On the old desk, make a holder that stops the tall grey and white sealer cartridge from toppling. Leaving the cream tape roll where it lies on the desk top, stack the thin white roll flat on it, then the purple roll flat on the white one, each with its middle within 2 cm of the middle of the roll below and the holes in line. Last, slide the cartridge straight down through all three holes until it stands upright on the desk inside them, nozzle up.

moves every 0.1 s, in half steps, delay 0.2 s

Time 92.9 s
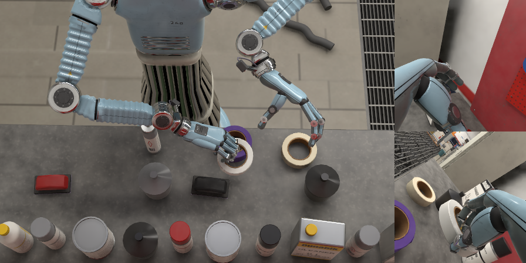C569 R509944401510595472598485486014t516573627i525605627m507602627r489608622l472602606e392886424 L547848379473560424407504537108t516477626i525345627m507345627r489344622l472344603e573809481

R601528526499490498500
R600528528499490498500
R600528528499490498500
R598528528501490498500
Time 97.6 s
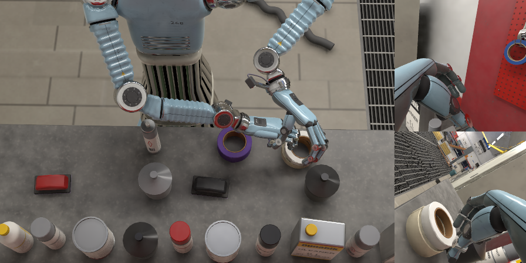C569 R552955412518592465598483507046t516558627i525620627m507621628r489621622l472623606e436895427 L552860369467564431420520557071t516459628i525372627m506371627r489371622l473369606e578817479

R399458482 L498566514498528479500t500488500i500503500m500503500r500503500
R399460482 L494568519498528479500t500488499
R397464481 L491566524498528479500t500499500i500503500m500502500
R395466481 L489566530500528479500t500494500i500506499m500504499e529596550
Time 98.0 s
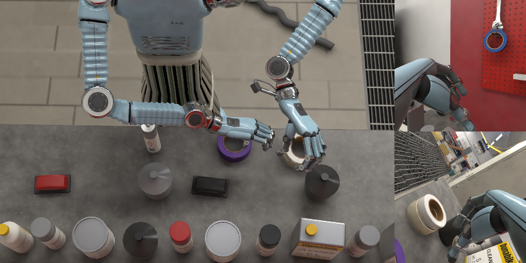C569 R527944407519592465598483507046t516558627i525620627m507621628r489621622l472623606e408885419 L552876370464570439442534574050t516447628i525380627m506380627r489380622l472377606e586832484

R395470481 L488566534500528479500t500497500i500502500m500501500e521592554
R396472479 L487566536498530479500t500491500i500503500m500502500e509570545
R394476476 L484566539498530479500t500499500i500496501m500498501
R394480478 L481566540500528479500i500497500
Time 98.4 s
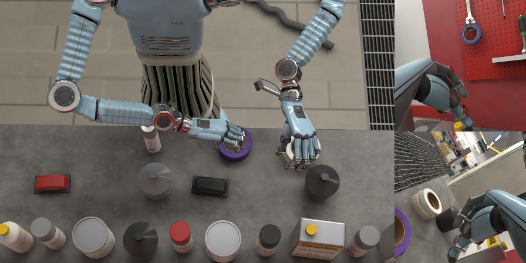C569 R507937404519592465598482507046t516558627i525620627m507621628r489621622l472623606e392876420 L550890376464576446462541583041t516442628i525385627m506383627r489380622l472378606e590847492

R394482478 L481564542500528479500
R392484476 L482564545500528479500
R391490475 L482564547499528481500
R391494475 L479564548498528480500
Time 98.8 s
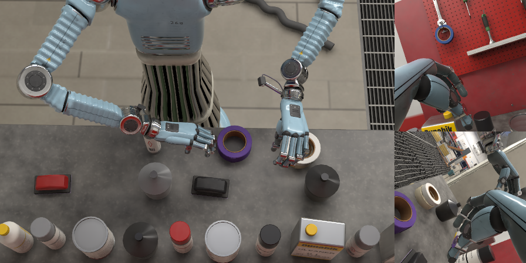C569 R481931398519592465598482507046t516558627i525620627m507621628r489621622l472623606e372857427 L545906386466582454493547588042t516440628i525381627m506381628r489380622l472378606e590864505

R391496475 L477564547498528479500
R391500473 L479562548501528477500
R391506473 L479562548500528479500e459574546
R391510473e485474521 L477562547500528479500e454572542
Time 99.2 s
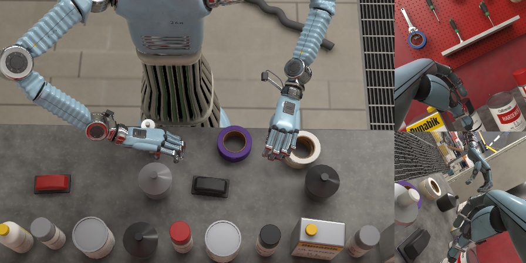C569 R461930393519592465598482507046t516558627i525620627m507621628r489621622l472623606e365848433 L541919396470586459516547587043t516440628i525381627m506381628r489380622l472378606e585878514

R397512475 L477562549500528479500e459554531
R405512475 L477560549500528479500e470536524
R422514481 L477560549500528479500e476526516
R441512486 L477562549501528477500
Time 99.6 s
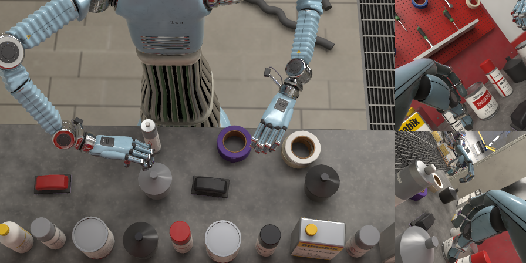C569 R435931387519592466598482507046t516558627i525620627m507621628r489621622l472623606e360843439 L535935408478591465545542579043t516440628i525381627m506381628r489380622l472378606e574895525

R464508489 L477562549501530477500
R479506494 L479560548500528479500
R490504497499500502500 L480552544499524481500
L483544537501522484500
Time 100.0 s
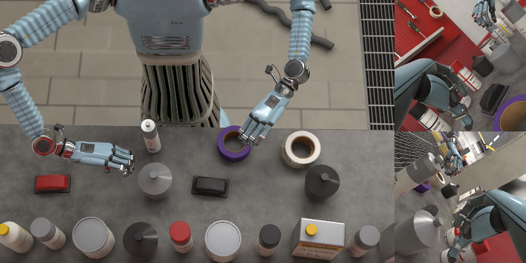C569 R424933384519592466598482507046t516558627i525620627m507621628r489621622l472623606e359844439 L531948418486594468566533568043t516440628i525381627m506381628r489380622l472378606e571897527

L486532527502516488500
L490522518500510492500
L494514513499508496500
L498510508501504498500
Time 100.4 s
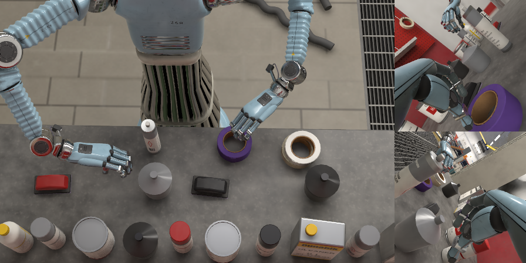C569 R423933384518592466598483507046t516558627i525620627m507621628r489621622l472623606e359844439 L527959427493595469580524555043t516440628i525381627m506381628r489380622l472378606e570898527

L499504502
hold
hold
L500512500
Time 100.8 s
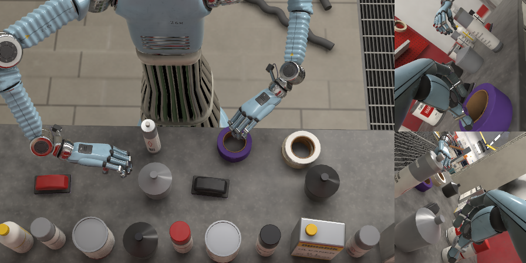C569 R423933384518592466598483507046t516558627i525620627m507621628r489621622l472623606e359844439 L526960428494595470582523553043t516440628i525381627m506381628r489380622l472378606e570898527

L500526500
L500536500
L500544500t500497499i500503500m500504499r500504500l500504500e478530496
L500546500t500497500m500502500e477530493
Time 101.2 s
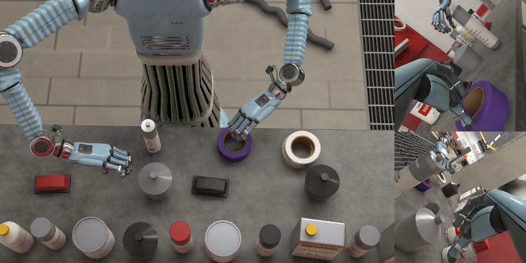C569 R423933384518592466598483507046t516558627i525620627m507621628r489621622l472623606e359844439 L526964428493595470582523553043t516440628i525381627m506381628r489380622l472378606e569900527

L500540500t500497499i500503500m500503500r500503500e481524492
L500528500t500495500i500504500m500502500e487516494
L499518502t500501500i500501500m500501500e493510496
L501510502t500501500e498504499
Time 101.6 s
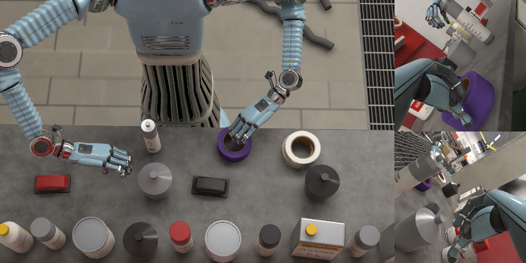C569 R423933384518592466598483507046t516558627i525620627m507621628r489621622l472623606e359844439 L526974428493595469582523553037t516437627i525384627m506384627r489384622l472381606e564906525

Lt500502500e500502500
hold
Lt500496499i500505500m500505500r500505500l500505500
hold
Lt500496499i500505500m500505500r500505500l500506500
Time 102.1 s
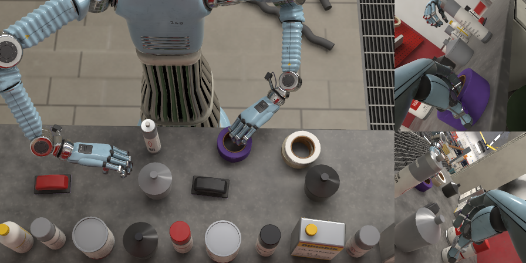C569 R423933384518592466598483507046t516558627i525620627m507621628r489621622l472623606e359844439 L526975428493595470582523553036t516438627i525385627m506385627r489384622l472381606e563908525

Lt500495502i500505500m500505500r500505500l500505500
Lt500495501i500505500m500505500r500505500l500505500
Lt500500501i500505500m500505500r500505500l500505500
Lt500502498i500500501m500505500r500499500l500505500
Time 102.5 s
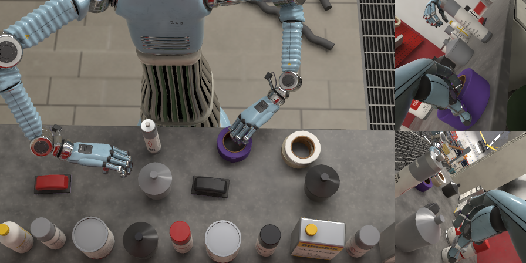C569 R423933384518592466598483507046t516558627i525620627m507621628r489621622l472623606e359844439 L527975428493595470582523553023t516432628i525392627m506392627r489390623l472389606e563908525

Li500499500m500505500r500499500l500505500
L500500500m500505500l500505500
Lm500505500l500505500
Lt500497498i500503499m500501499r500501500l500502500
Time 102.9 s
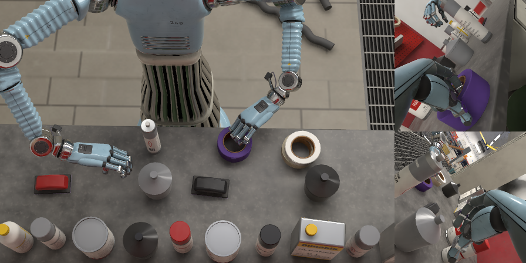C569 R423933384518592466598483507046t516558627i525620627m507621628r489621622l472623606e359844439 L526975428494595470582523553022t516434627i525393628m506397627r489391623l472394606e563908525

Lt500490497i499507499m500503499
Lt501483497i499511498m500504498r500503499
Lt501482496i499511498m500506498r500503499
Lt501487497i499512498m500508498l500501500
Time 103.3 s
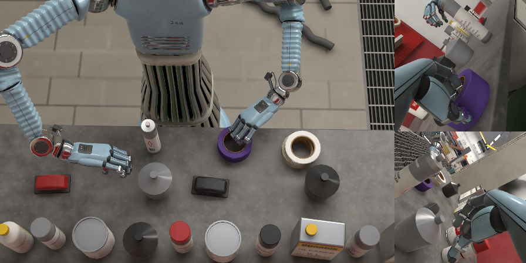C569 R423933384518592466598483507046t516558627i525620627m507621628r489621622l472623606e359844439 L526975428494595470582523553019t516432627i525394627m506399627r489391623l472398606e563908525

Lt501486495m499509498l500504500
Lt501486493
Lt502484492
Lt502485493
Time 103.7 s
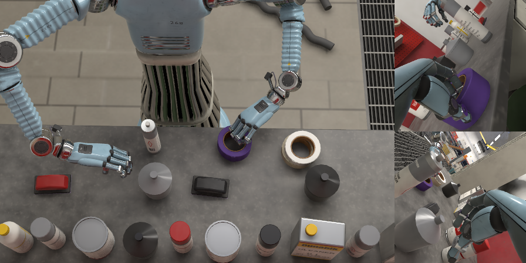C569 R423933384518592466598483507046t516558627i525620627m507621628r489621622l472623606e359844439 L526975428494595470582522553015t516429628i525396627m507400628r489392622l472400606e563908525

L500498500m500507498
L500490500
L500480500
L506466500500494500500
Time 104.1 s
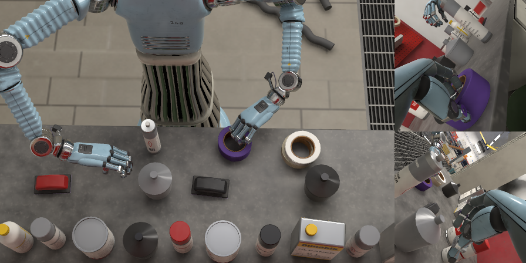C569 R423933384518592466598483507046t516558627i525620627m507621628r489621622l472623606e359844439 L526975428494595470582522553015t516429626i525397627m506400628r489392622l472402606e563908525

L513456500500488500500
L523452499498478499500t502484494m500508497
L530454497498470501500t502482493i498512497r500503500
L537456496499466502500t503481492i498513496m500509497
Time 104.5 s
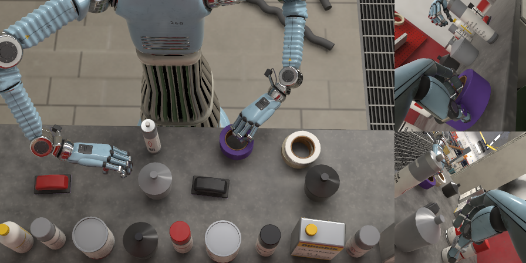C569 R423933383518592466598483507046t516558627i525620627m507621628r489621622l472623606e359844439 L528969428496595470579522557015t516429626i525397628m506400628r489392622l472402606e566903527

L541460496500464500500t503480492i498514496m499509497e508462530
L542466494498464499500r500504499e513458521
L542468494498466499500e539434497
L535472494498472501500e575396452
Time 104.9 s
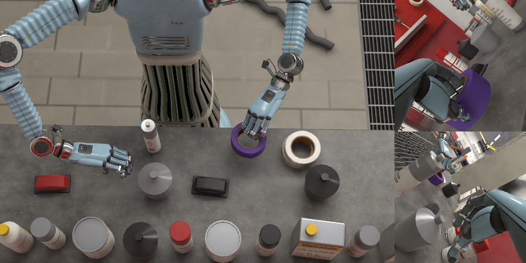C569 R423933384518592466598483507046t516558627i525620627m507621628r489621622l472623606e359844439 L537959427503595470562521575014t516429626i525397627m507400628r489392623l472402606e568894535

L529478494498476501500
L531482495500476500500
L541486496501472498500
L547482496498468499500e512468483
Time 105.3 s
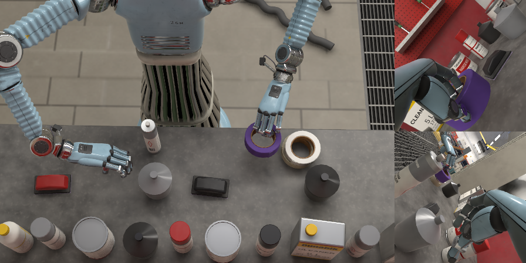C569 R423933383518592466598483507046t516558627i525620627m507621628r489621622l472623606e359844439 L546953426510595471541522588014t516429626i525397627m506400628r489392622l472402606e584870524

L554484495500464500500e508474486
L554488493500464500500e506484487
L555492492499466498500e505492491
L550492492499468498500e501502496
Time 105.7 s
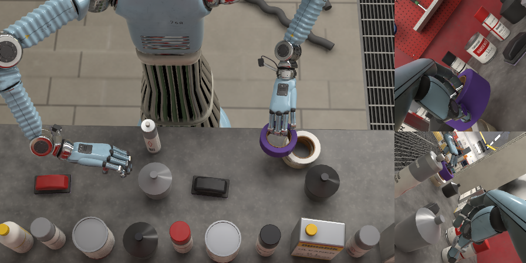C569 R423933384518592466598483507046t516558627i525620627m507621628r489621622l472623606e359844439 L556950425516595475521522595014t516429626i525397627m506400628r489392622l472402606e586865521

L544494494498474499500e500504500
L535496496498480499500e499506496
L524498497498486499500
L513498498500492500500
